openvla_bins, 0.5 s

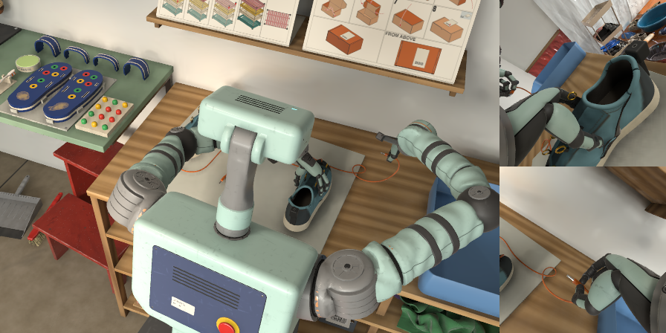R 397 -26 1412, -26 61 74, 45 -60 66, 0, tips 15 32 91, 16 46 91, 5 37 53. L 170 60 1443, -5 71 70, -90 -33 27, 61, tips 13 -6 105, 17 -80 107, 4 -79 105. Base. Camera 1123, 5 -72 -70

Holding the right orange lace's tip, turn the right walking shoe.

128 128 128 128 128 128 0 128 128 128 128 128 128 128 128 128 127 134 134 127 128 129 205 127 150 131 128 117 127 128 116 129 128 128 128
